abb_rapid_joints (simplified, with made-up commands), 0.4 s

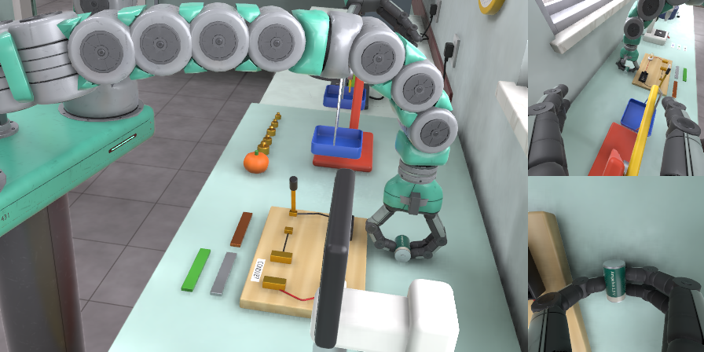R joints -2 25 -13 5 7 28 14, 767 51 6, 0 0 -100, 98 21 0, 20, tips 0 -20 128, 12 18 130, -12 17 130. L joints 13 7 27 20 7 23 -6, 624 356 283, 48 -65 -58, -82 -58 -2, 126, tips 0 75 145, 12 -74 147, -12 -74 147. Camera 843 -834 574, -32 83 -45, 93 38 5
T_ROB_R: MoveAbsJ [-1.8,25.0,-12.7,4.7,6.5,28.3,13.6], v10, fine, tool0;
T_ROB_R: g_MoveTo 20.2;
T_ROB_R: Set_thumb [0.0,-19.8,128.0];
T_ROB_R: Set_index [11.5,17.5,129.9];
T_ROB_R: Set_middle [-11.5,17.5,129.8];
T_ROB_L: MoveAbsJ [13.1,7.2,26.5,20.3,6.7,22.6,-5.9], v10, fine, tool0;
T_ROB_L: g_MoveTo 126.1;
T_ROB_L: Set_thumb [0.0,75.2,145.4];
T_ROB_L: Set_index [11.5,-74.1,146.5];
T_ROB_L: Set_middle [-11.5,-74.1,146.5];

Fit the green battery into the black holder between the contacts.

T_ROB_R: MoveAbsJ [-1.8,24.9,-12.6,4.6,6.6,28.4,13.5], v10, fine, tool0;
T_ROB_R: g_MoveTo 5.8;
T_ROB_R: Set_thumb [0.0,-10.4,123.5];
T_ROB_R: Set_index [11.5,8.7,126.1];
T_ROB_R: Set_middle [-11.5,8.6,126.1];
